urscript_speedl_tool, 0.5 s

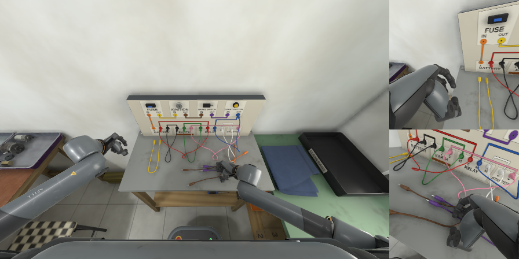R 134 693 280, -33 93 -14, -6 13 99, 11, tips 17 27 108, 26 65 109, 6 44 75, -13 40 67. L -330 532 342, 36 92 13, 57 -11 -81, 10, tips 17 -28 108, 26 -65 109, 6 -44 75, -13 -40 67. Base. Head 0 49. Camera 699, 0 75 66, 100 0 0

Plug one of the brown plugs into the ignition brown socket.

speedl(in_tool([0.046, -0.016, -0.065, 0.00, 0.00, -0.01]), a=5) # right
rq_move(225) # right
set_thumb([0.000, 0.000, 0.000]) # right
set_index([0.000, 0.000, 0.000]) # right
set_middle([0.000, 0.000, 0.000]) # right
set_ring([0.000, 0.000, 0.000]) # right
speedl(in_tool([0.000, 0.000, 0.000, 0.00, 0.00, 0.00]), a=5) # left
rq_move(228) # left
set_thumb([0.000, 0.000, 0.000]) # left
set_index([0.000, 0.000, 0.000]) # left
set_middle([0.000, 0.000, 0.000]) # left
set_ring([0.000, 0.000, 0.000]) # left
set_base([0.000, 0.000, 0.000])
set_head([0.00, 0.00])
